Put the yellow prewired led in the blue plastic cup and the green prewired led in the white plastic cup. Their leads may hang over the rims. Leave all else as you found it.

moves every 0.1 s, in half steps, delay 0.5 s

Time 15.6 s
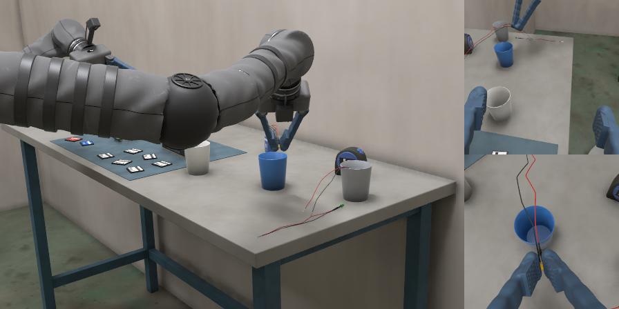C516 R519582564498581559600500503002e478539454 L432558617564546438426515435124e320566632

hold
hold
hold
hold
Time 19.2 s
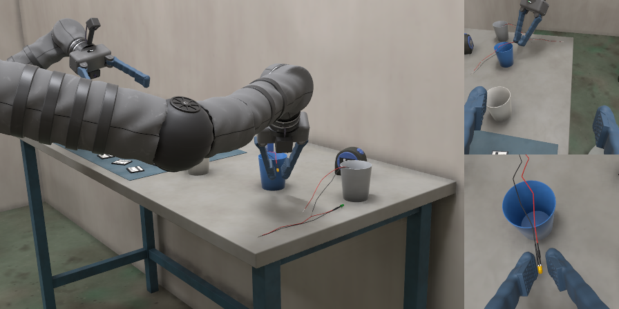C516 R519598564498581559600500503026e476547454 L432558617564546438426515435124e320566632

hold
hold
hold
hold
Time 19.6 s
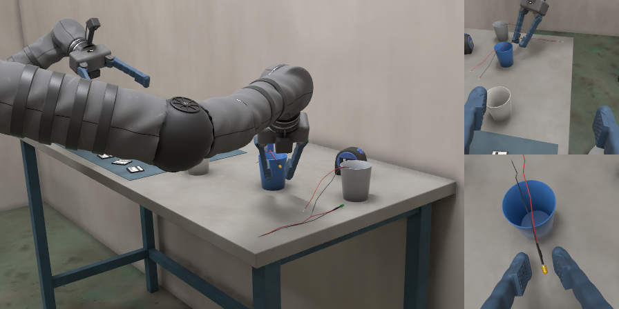C516 R519598564498581559600500503026e476547454 L432558617564546438426515435124e320566632

R499488502497500496504
R500472504495500493513
R500450512490502485500e508468511
R499438522485504478514
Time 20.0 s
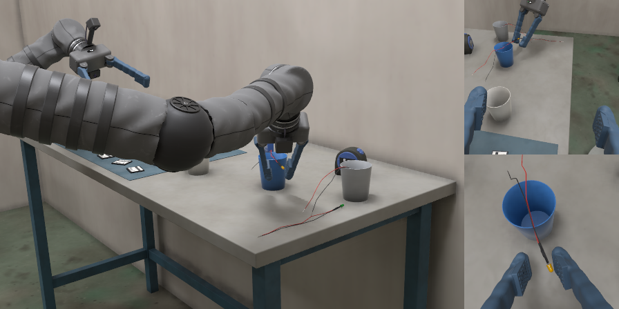C516 R519598564498581559600500503026e476547454 L432558617564546438426515435124e320566632

R494442549481504472500
R489460574478504470500
R486482593476504469500
R484494601477506467500
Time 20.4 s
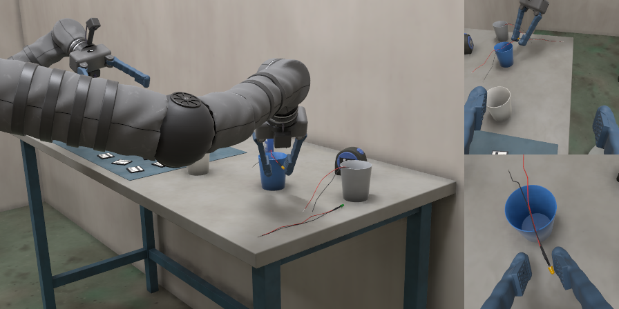C516 R519593565502583556600496503026e477544455 L432558617564546438426515435124e320566632

R480498599480506471500
R482500591483504473500
R487500570486504479500
R492500548491502484500
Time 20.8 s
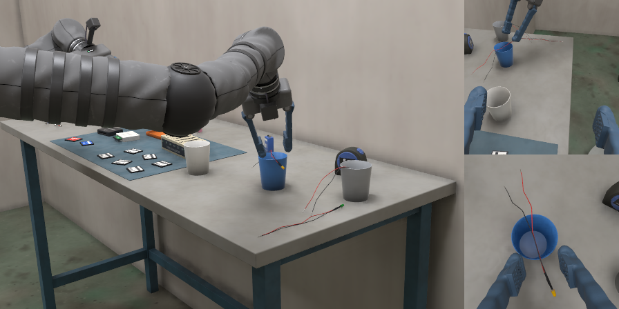C516 R517585576518587545598478502040e477535468 L432558617564546438426515435124e320566632

R495500525
hold
hold
R500500500500500500500
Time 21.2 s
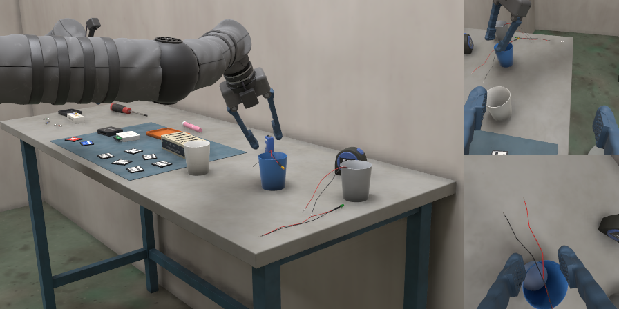C516 R514585593534587535593463503040e469529490 L432558617563546438426515435124e321566632

hold
hold
R495514502
R493528501
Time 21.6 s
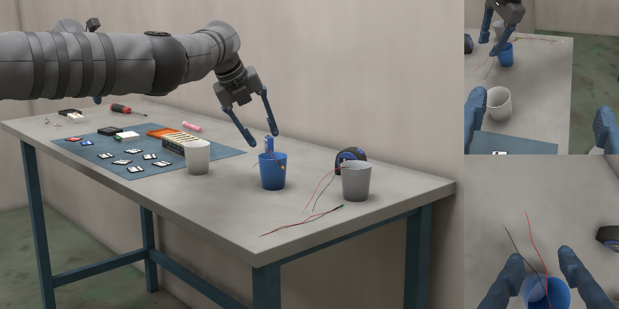C516 R513585596538587532591459503040e466528494 L432558617564546438426515435124e320566632

R499542502
R509544500
R513544501
R514536499
R510522499
R504510500
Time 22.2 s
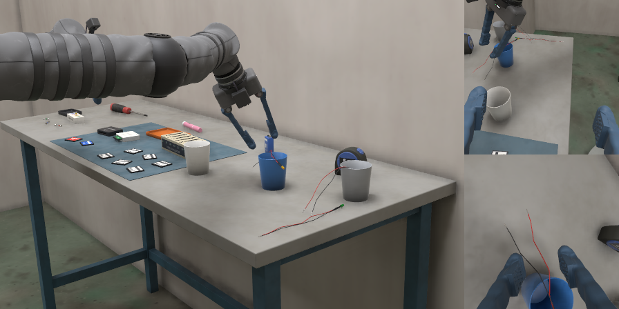C516 R513588596538587532591459503040e466530494 L432558617564546438426515435124e320566632

R502502501
R500500500500500500460
hold
hold
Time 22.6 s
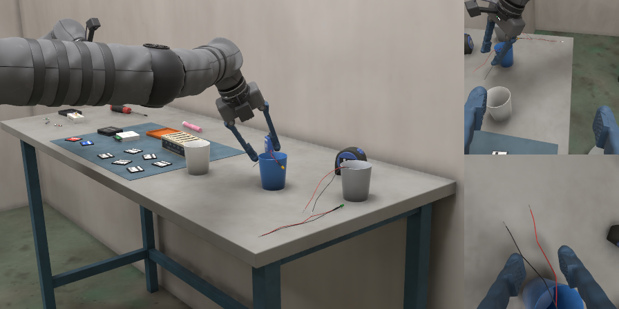C516 R515596596537587532591459503040e465534495 L432558617564546438426515435124e320566632

hold
hold
hold
hold
hold
